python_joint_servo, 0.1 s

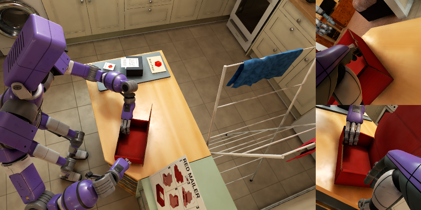R joints 56 41 -15 106 78 -88 -32, 477 -182 920, -3 8 -100, 42 91 6, 31, tips 15 24 124, 21 70 125, 4 70 125, -12 71 122. L joints 50 31 -22 104 71 -84 -69, 469 115 836, 23 -8 -97, 11 99 -5, 96, tips 15 36 106, 22 -129 107, 4 -130 108, -13 -131 104. Torso joints 417. Base. Camera 580 -431 1986, 3 51 -86, 99 12 11
right.servo_j([0.979, 0.714, -0.267, 1.858, 1.365, -1.532, -0.557])
right.gripper.move(0.031)
right.move_thumb(0.015, 0.024, 0.124)
right.move_index(0.021, 0.070, 0.125)
right.move_middle(0.004, 0.070, 0.125)
right.move_ring(-0.012, 0.071, 0.122)
left.servo_j([0.869, 0.543, -0.377, 1.819, 1.242, -1.463, -1.196])
left.gripper.move(0.096)
left.move_thumb(0.015, 0.036, 0.106)
left.move_index(0.022, -0.129, 0.107)
left.move_middle(0.004, -0.130, 0.108)
left.move_ring(-0.013, -0.131, 0.104)
torso.move(0.417)
base.move(0.000, 0.000, 0.000)

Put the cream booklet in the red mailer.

right.servo_j([0.978, 0.714, -0.267, 1.858, 1.365, -1.531, -0.558])
right.move_ring(-0.012, 0.072, 0.122)
left.servo_j([0.899, 0.541, -0.357, 1.856, 1.254, -1.513, -1.149])
left.move_thumb(0.015, 0.031, 0.111)
left.move_index(0.021, -0.124, 0.112)
left.move_middle(0.004, -0.125, 0.113)
left.move_ring(-0.013, -0.126, 0.109)
